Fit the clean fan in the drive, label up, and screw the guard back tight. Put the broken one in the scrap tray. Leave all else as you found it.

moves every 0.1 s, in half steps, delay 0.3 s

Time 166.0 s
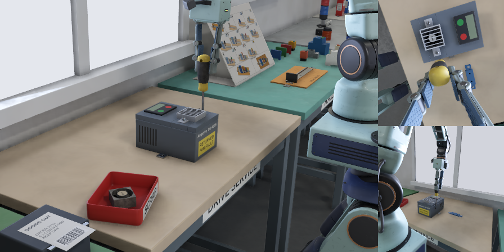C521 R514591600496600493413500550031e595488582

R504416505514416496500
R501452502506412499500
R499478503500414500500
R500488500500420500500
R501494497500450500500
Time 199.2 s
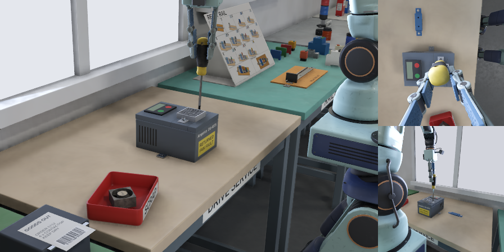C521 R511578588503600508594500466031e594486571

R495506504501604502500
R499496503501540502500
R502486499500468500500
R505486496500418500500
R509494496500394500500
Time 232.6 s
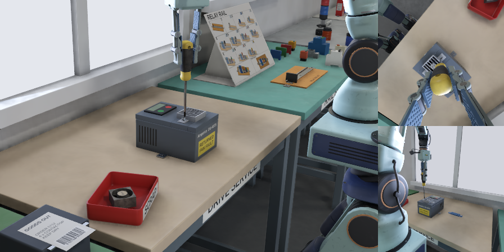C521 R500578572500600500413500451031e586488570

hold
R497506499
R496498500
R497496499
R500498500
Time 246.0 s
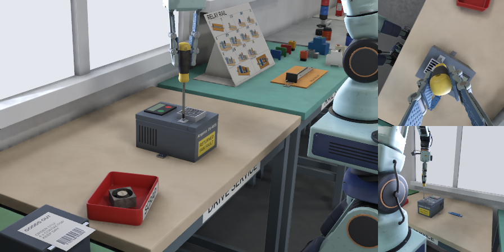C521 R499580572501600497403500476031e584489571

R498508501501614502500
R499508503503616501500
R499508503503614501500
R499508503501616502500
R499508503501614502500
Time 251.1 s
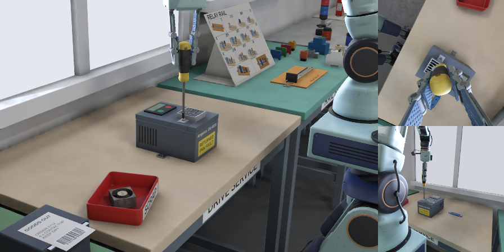C521 R499579572501600497404501471031e584488570

R500514500
R500512500
R498508501
hold
hold
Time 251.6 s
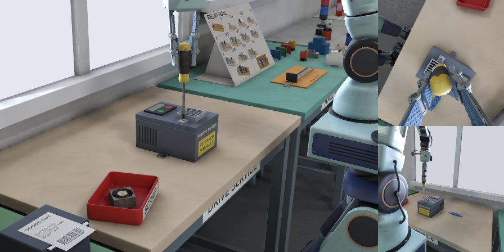C521 R499580572502600497404501471031e584489570

R499508503501548502500
R499508503501596502500
R499508503501612502500
R499508503501614502500
R499508503501616502500
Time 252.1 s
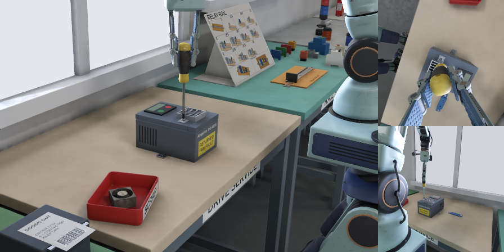C521 R499580572501600496400500495031e584488570

R497508503503616501500
R497508503503616501500
R497508503503616501500
R500508504503614501500
R500508504503614501500
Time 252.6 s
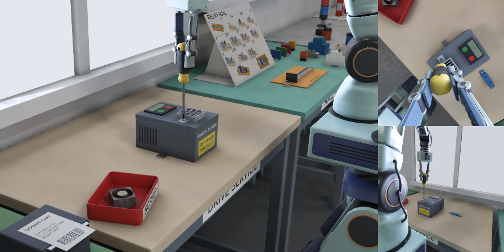C521 R500580572498600498448501586031e586488567

R502508504503616501500
R501508502503616501500
R501508502503616501500
R500508500502616499500
R502508499500616500500
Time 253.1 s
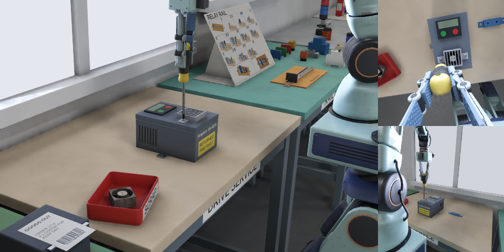C521 R500580573497600501551500586031e586487565

R501508497501616502500
R499508498501616502500
R497508497500614500500
R497508497500614500500
R497508497501616502500
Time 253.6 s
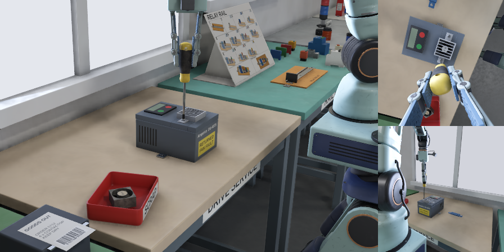C521 R500580572500600504600500495031e585488564

R497508497501616502500
R497506497501602502500
R497496499501538502500
R500486500501466502500
R500486500501418502500
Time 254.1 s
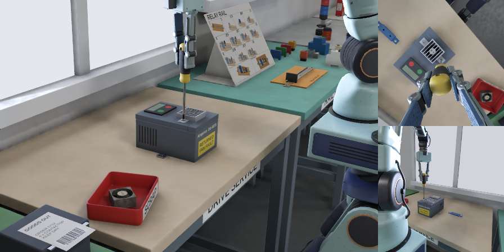C521 R500580572504600501544499410031e582489562

R503494501500394500500
R501500502500384500500
R499500503498384501500
R501500502500384500500
R501502502500382500500
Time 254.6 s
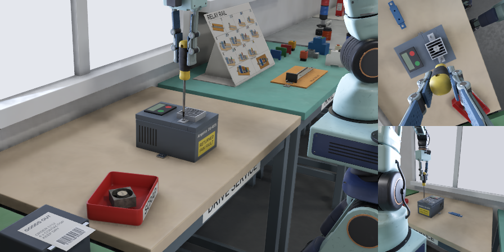C521 R500578572502600503584500446031e584488562

R499500503500382500500
R499500503499382498500
R498500501500382500500
R498500501500382500500
R498500501500380500500
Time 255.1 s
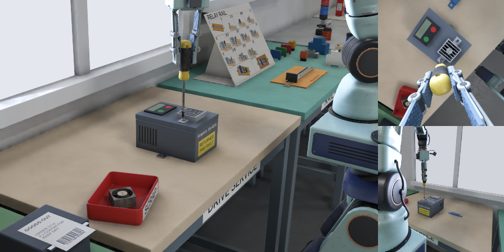C521 R500578573498600503586500552031e587487564

R498502501500380500500
R497502499500382500500
R499500498500382500500
R499500498500382500500
R499500498500382500500
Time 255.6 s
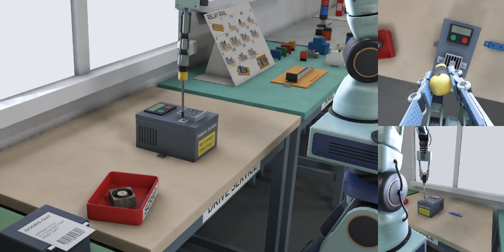C521 R499579573496600500490500600031e587487566

R499500498500382500500e492502501
R502500499500384500500
R503500497500382500500
R502502499500390500500
R500508500500430500500
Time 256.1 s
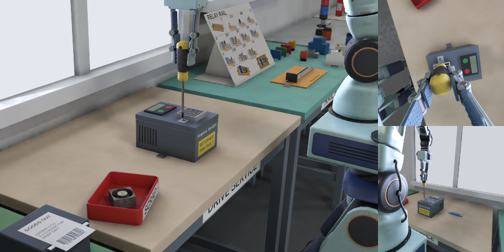C521 R499579572499600497406500535031e585488568

R500514500
R500512500
R500508500501500502500
hold
hold
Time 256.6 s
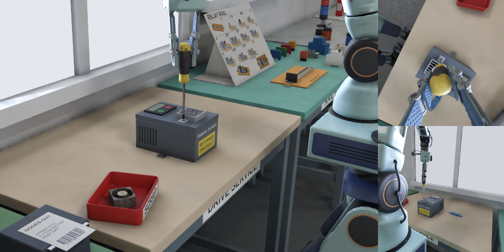C521 R500580572501600497404500471031e584488569

R498508501500548500500
R497508503500596500500
R497508503501614502500
R497508503503616501500
R497508503503618501500
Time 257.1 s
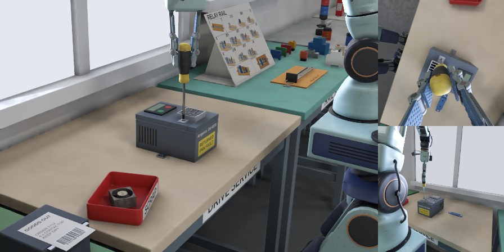C521 R500580572500600496400500495031e584488569

R498508505501618502500
R500508504501616502500
R499508503503616501500
R499508503503616501500
R500508504503616501500
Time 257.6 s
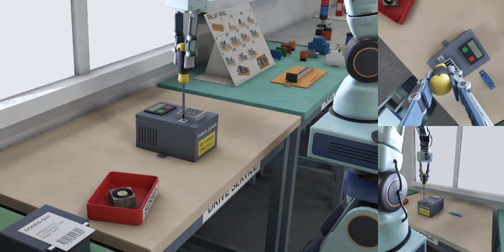C521 R500580573497600497448501586031e586488567

R502508504503616501500
R501508502502618499500
R501508502502616499500
R503508501502616499500
R502508499503616501500
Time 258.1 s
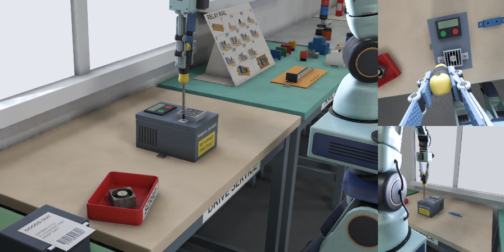C521 R500580573497600501551500586031e587487565

R502508499503614501500
R499508498500616500500
R497508499500616500500
R497508497501614502500
R497508497501616502500
